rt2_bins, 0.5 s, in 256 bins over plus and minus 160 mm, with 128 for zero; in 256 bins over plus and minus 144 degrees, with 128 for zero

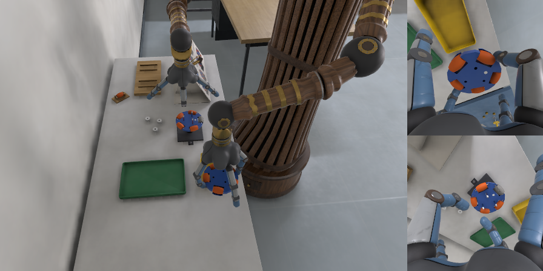R 627 -161 173, 0 -1 -100, 66 75 -1, 42, tips 0 -31 163, 145 0 158, 0 31 163, -146 0 158. L 806 216 146, 4 11 -99, -92 39 0, 115, tips 0 67 178, 123 0 174, -1 -68 178, -116 0 177. Base. Camera 1257 544 991, -49 -45 -75, -69 72 2

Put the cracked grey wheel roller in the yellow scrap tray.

0 108 187 96 128 128 129 200 128 128 128 128 128 128 128 128 128 128 128 128 139 149 128 128 128 128 124 128 128 128 128 128 128 128 128 128 128 128 128 128 128 128
